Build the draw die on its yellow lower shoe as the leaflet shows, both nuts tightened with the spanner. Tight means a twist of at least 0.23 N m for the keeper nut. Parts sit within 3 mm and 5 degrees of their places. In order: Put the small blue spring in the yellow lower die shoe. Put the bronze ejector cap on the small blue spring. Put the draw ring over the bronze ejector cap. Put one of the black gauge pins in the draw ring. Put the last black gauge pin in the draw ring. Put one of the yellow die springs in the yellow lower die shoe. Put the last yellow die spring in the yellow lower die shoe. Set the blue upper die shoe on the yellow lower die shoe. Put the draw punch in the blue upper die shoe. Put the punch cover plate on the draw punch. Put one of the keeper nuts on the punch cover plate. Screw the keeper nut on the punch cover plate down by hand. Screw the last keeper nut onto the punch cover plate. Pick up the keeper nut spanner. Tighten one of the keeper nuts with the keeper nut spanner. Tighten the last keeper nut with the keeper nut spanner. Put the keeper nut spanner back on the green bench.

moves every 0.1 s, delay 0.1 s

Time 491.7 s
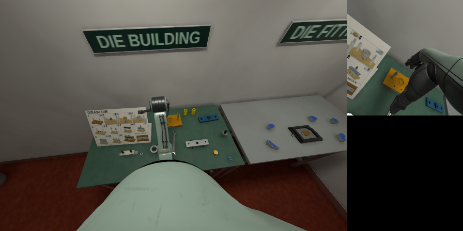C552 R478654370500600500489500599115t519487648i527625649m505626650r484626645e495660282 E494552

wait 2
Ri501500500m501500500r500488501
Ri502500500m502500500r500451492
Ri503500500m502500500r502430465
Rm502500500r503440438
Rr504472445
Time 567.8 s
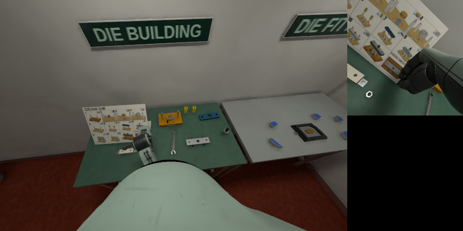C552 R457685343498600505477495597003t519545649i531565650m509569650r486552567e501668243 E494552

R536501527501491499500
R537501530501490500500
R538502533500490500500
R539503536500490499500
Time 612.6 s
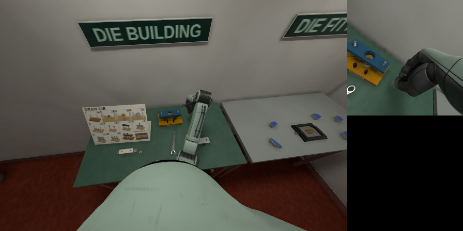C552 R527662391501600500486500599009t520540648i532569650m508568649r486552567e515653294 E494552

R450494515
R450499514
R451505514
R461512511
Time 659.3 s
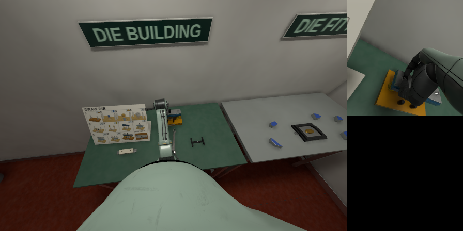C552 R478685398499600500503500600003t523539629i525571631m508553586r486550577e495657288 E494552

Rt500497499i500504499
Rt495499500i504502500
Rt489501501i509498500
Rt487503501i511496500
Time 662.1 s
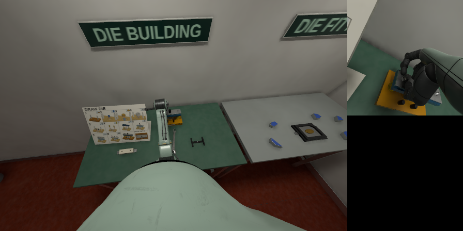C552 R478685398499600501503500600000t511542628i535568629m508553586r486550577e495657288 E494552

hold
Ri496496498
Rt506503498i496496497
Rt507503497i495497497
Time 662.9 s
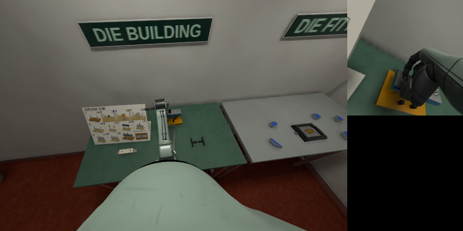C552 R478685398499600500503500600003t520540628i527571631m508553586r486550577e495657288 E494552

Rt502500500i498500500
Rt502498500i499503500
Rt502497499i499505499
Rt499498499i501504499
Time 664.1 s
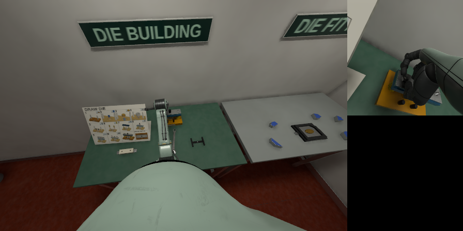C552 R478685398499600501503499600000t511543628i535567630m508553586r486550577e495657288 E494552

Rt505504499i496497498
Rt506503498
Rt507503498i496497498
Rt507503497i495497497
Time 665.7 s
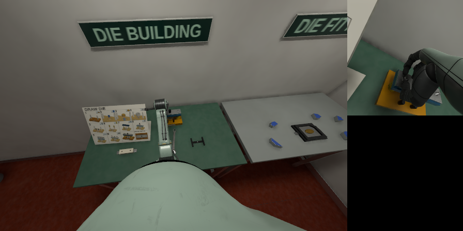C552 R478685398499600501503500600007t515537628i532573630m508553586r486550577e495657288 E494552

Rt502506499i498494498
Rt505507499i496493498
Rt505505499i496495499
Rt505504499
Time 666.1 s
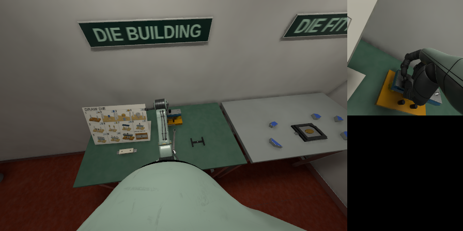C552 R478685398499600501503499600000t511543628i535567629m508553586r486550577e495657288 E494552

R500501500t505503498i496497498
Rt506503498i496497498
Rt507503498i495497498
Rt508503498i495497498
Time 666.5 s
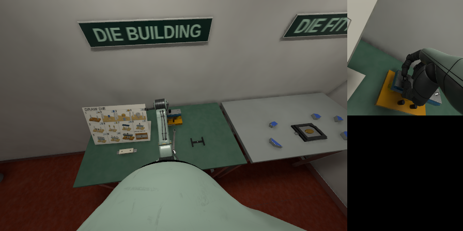C552 R478685398499600501503499600001t515541629i531569631m508553586r486550577e495657288 E494552

Rt508504497i495497497
Rt507504497
Ri498496498
Rt503499500i499500500
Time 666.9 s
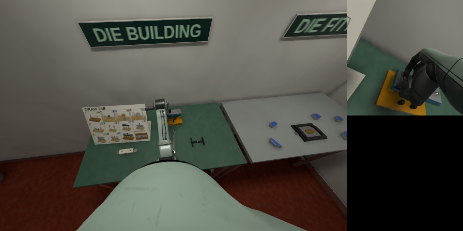C552 R478685398499600500503500600003t521540628i525571630m508553586r486550577e495657288 E494552

Rt502498500i499503500
Rt501497500i499505500
Rt498498500i502503500
Rt492499500i506501500
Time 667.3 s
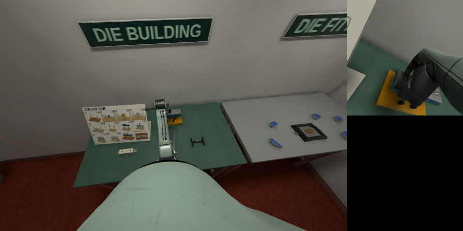C552 R478685398499600500503500600007t524537628i524574630m508553586r486550577e495657288 E494552

Rt488501500i511497499
Rt488504500i511495499
Rt493505500i506494499
Rt500506500i500494500
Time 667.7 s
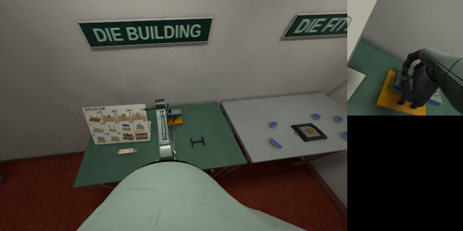C552 R478685398499600500503500600006t512538628i535572630m508553586r486550577e495657288 E494552

Rt504507499i496493499
Rt505506499i496494499
Rt505504499i497496498
Ri496497498
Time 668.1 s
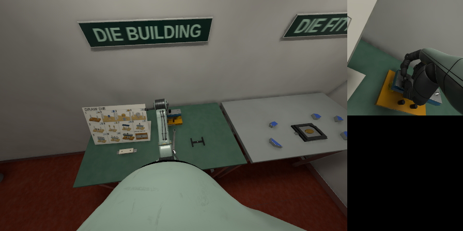C552 R478685398499600501503499600000t512543629i535567630m508553586r486550577e495657288 E494552

Rt506503498i495497497
Rt507503498i495497498
Rt508503497i495497497
Rt508504497i495497497
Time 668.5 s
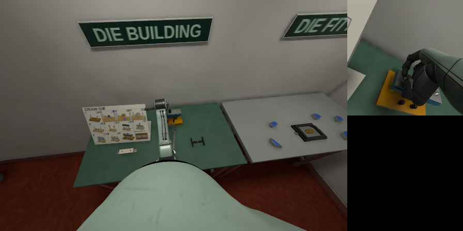C552 R478685398499600501503499600001t515541629i531569631m508553586r486550577e495657288 E494552

Rt507504497i495496497
Rt506505498
hold
Rt502498500i500502500
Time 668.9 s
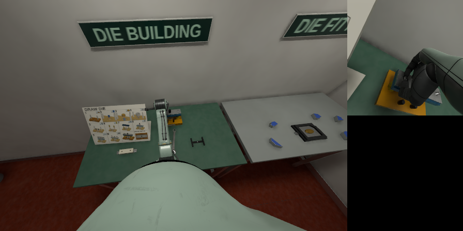C552 R478685398499600501503499600003t523539628i524571630m508553586r486550577e495657288 E494552

Rt501497500i499505500
Rt500497500i500504500
Rt495499500i505502500
Rt489501500i509498500
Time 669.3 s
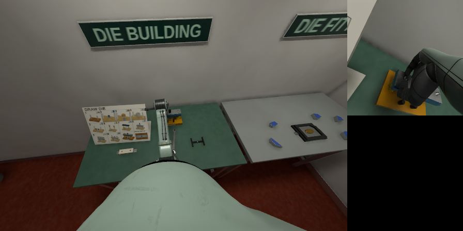C552 R478685398499600501503500600008t524537628i524574630m508553586r486550577e495657288 E494552

Rt487503500i511496500
Rt491504500i508495499
Rt497505500i502494499
Rt503507499i498493498
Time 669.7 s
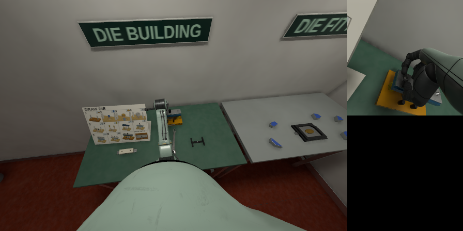C552 R478685398499600501503500600004t511539628i536571630m508553586r486550577e495657288 E494552

Rt505507498i496493498
Rt505505499
Rt505504499i496497499
Rt506503498
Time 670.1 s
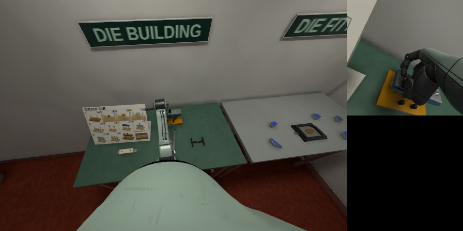C552 R478685398499600501503499600000t512543629i535567630m508553586r486550577e495657288 E494552

R500501500t507503498i495497498
Rt507503497i495497497
Rt508503497i495497497
Rt507504497i495497497
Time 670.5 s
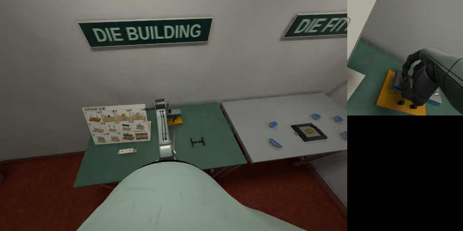C552 R478685398499600501503499600002t517540629i529570631m508553586r486550577e495657288 E494552

Rt506504498
Rt505505498i498496498
Rt502499500i499501500
Rt502497500i499504500
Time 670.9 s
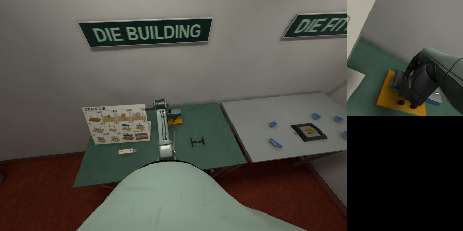C552 R478685398499600501503500600003t523539628i524571630m508553586r486550577e495657288 E494552

Rt501497500i499505500
Rt497498500i502503500
Rt491500500i507500500
Rt487502500i511496500
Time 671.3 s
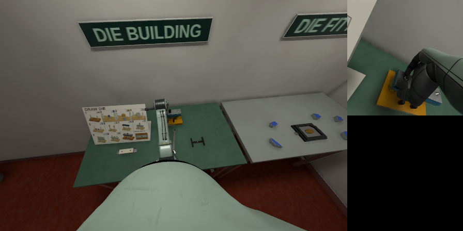C552 R478685398499600500503500600009t522537628i525575630m508553586r486550577e495657288 E494552

Rt489504500i511495500
Rt495505500i505494499
Rt501506500i499494499
Rt505507499i496493498
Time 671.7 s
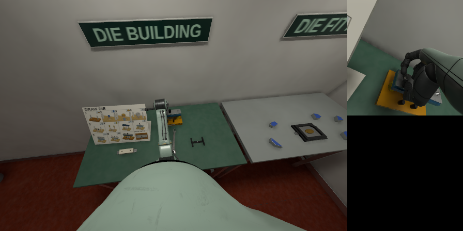C552 R478685398499600500503500600002t510540628i537570630m508553586r486550577e495657288 E494552

Rt505505499i496495499
Rt505504499
Rt505503498i496497498
Rt506503498i496497498
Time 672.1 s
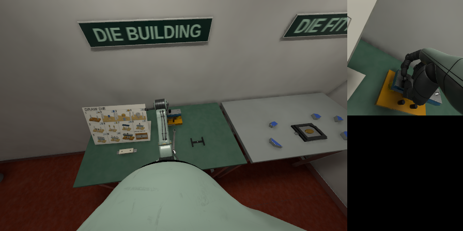C552 R478685398499600501503499600000t512543629i534567630m508553586r486550577e495657288 E494552

Rt507503498i495497498
Rt507503497i495497497
Rt507504497i495497497
Rt507504497i496496497
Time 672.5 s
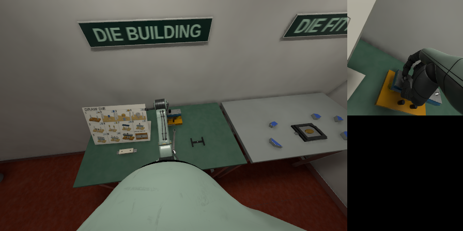C552 R478685398499600501503499600002t518540629i528570631m508553586r486550577e495657288 E494552

hold
Rt503500500i499500500
Rt502498500i500503500
Rt502497500i500505500
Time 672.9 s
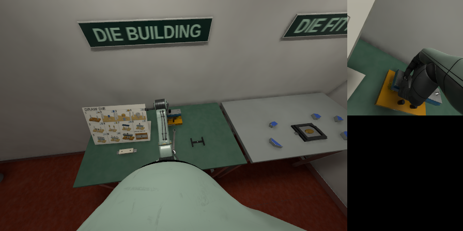C552 R478685398499600501503499600004t523539628i524571630m508553586r486550577e495657288 E494552

Rt499498499i501503499
Rt493499500i505501500
Rt488501500i509497500
Rt488503500i511495500
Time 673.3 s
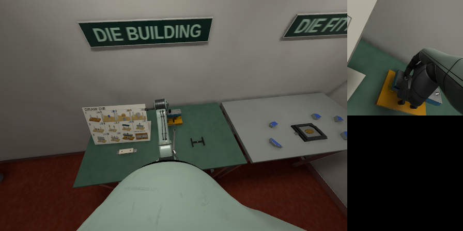C552 R478685398499600500503500600008t520537628i528575630m508553586r486550577e495657288 E494552

Rt492504500i507495500
Rt498506500i501495499
Rt503507499i496494498
Rt505507499i495493498
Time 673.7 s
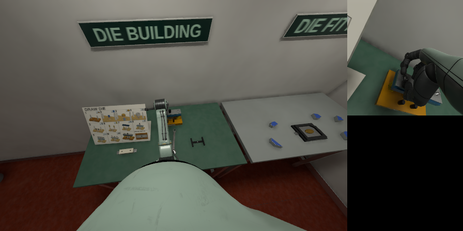C552 R478685398499600501503500600000t510542628i535568630m508553586r486550577e495657288 E494552

Rt505504499i497496499
Rt505503499
Rt506503498i496496498
Rt507503498i496497498
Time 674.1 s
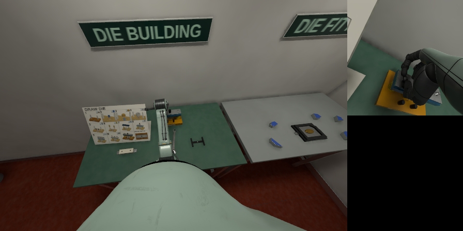C552 R478685398499600501503499600000t512543629i533568631m508553586r486550577e495657288 E494552

Rt508503498i495497498
Rt508503497i495497497
Rt507504497i495496497
Rt506504498i497496497
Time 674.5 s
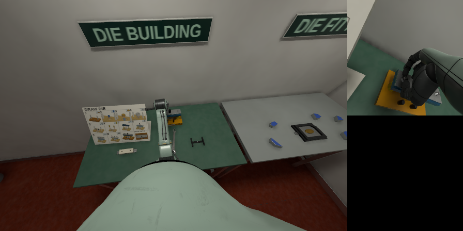C552 R478685398499600501503499600002t518540629i528570631m508553586r486550577e495657288 E494552

Rt505504498
Rt503498500i500501499
Rt502497500i499504500
Rt500497500i499504500
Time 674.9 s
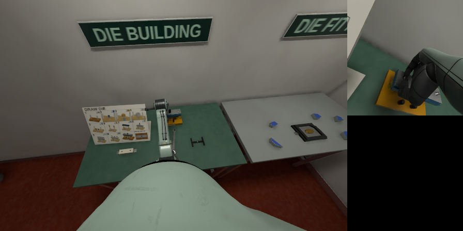C552 R478685398499600500503500600004t523539628i524571630m508553586r486550577e495657288 E494552

Rt496498500i503503500
Rt490500500i508499499
Rt487503500i511496499
Rt490504500i509495500
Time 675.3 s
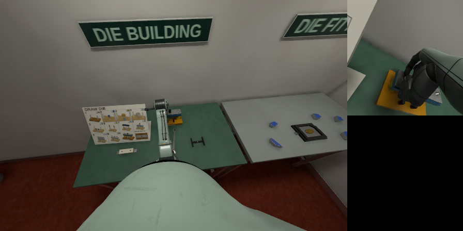C552 R478685398499600500503500600007t517537628i530574630m508553586r486550577e495657288 E494552

R500500500t496505500i504495500
Rt502506499i499494499
Rt505507499i496493498
Ri496495499
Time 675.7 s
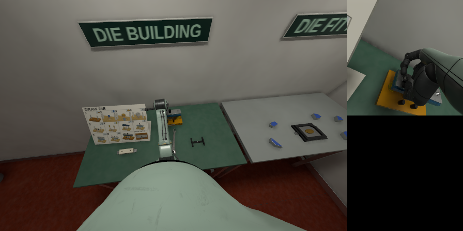C552 R478685398499600501503500600000t511542628i536568629m508553586r486550577e495657288 E494552

Rt505504500
Rt506503499i496497498
Rt507503498i496497497
Rt508503497i495497497
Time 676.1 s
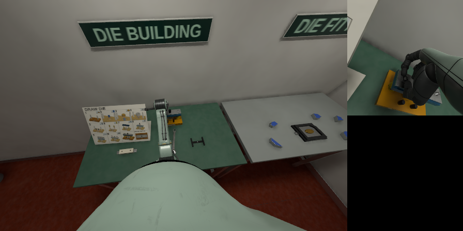C552 R478685398499600501503499600000t513542629i533568631m508553586r486550577e495657288 E494552

Rt508503497i494497497
Rt509504498
Rt509504498i496495498
Ri498495498
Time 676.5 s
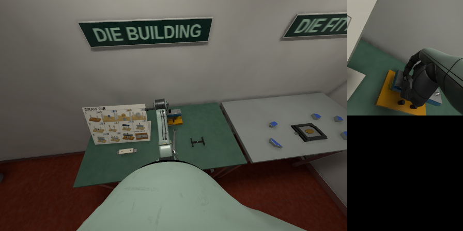C552 R478685398499600501503499600003t518539629i526571631m508553586r486550577e495657288 E494552

Rt505500500i499500500
Rt503498499i499503499
Rt503497499i500504499
Rt499498499i502503499
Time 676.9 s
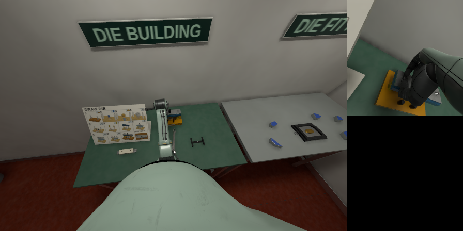C552 R478685398499600500503500600006t523538628i524573630m508553586r486550577e495657288 E494552

Rt493500500i507500500
Rt487502500i510497500
Rt487504501i510495500
Rt493505500i505495500
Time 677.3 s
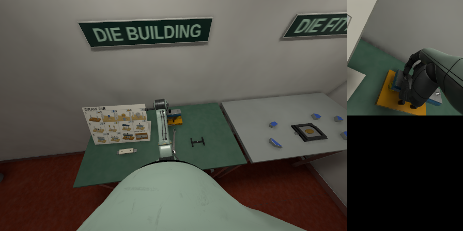C552 R478685398499600500503500600007t517537628i531574630m508553586r486550577e495657288 E494552

Rt500506500i500494499
Rt504507499i496493499
Rt505506499i496494499
Rt505504499
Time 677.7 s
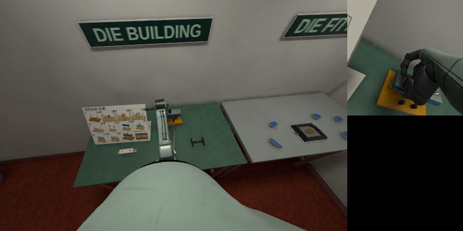C552 R478685398499600501503499600000t511543628i534567630m508553586r486550577e495657288 E494552

Rt505503499i497497498
Rt506502498i496497497
Rt507502498i495498497
Rt508502498i495497497
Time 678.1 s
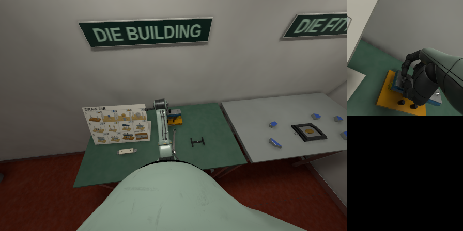C552 R478685398499600501503499600000t513543629i532568631m508553586r486550577e495657288 E494552

Rt509503498i495497497
Rt510504498i496496497
hold
hold
